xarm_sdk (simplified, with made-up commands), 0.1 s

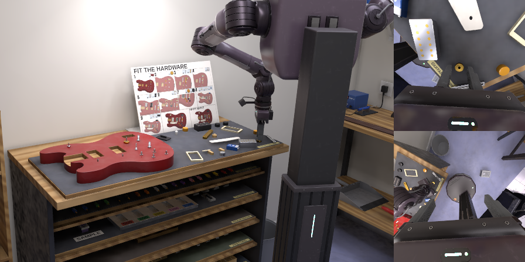R 305 -193 438, 0 1 -100, -51 -86 -1, 110. L 370 11 41, 0 0 -100, 97 -23 0, 34. Base. Camera -1466 696 714, 92 -21 -32, -20 -98 5
right.set_servo_cartesian([305.2, -193.1, 438.1, -179.6, 0.4, -30.9])
right.set_gripper_position(850)
left.set_servo_cartesian([370.2, 11.4, 40.5, -179.8, 0.1, 76.7])
left.set_gripper_position(260)
base.move(0.0, 0.0, 0.0)

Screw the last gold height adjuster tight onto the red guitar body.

right.set_servo_cartesian([305.3, -193.0, 438.2, -179.6, 0.4, -30.9])
left.set_servo_cartesian([370.5, 12.3, 29.9, -179.7, 0.0, 76.7])
